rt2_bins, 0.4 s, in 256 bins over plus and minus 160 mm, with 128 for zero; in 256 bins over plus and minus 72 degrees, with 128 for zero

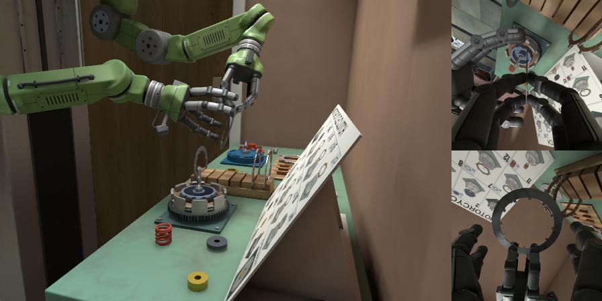R 435 53 209, 85 42 -31, -52 64 -56, 125, tips 18 -71 147, 18 70 147, -18 71 147, -18 -71 147. L 451 76 231, -3 -55 -84, 85 43 -31, 0, tips 18 5 146, 18 -6 146, -18 -6 145, -18 5 145. Base. Camera 727 -634 306, -37 90 -23, 92 39 2

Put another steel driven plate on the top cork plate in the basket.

0 130 129 127 128 127 129 6 128 130 128 128 127 128 128 127 127 128 129 128 128 128 128 128 128 128 254 128 128 128 128 128 128 128 128 128 128 128 128 128 128 128
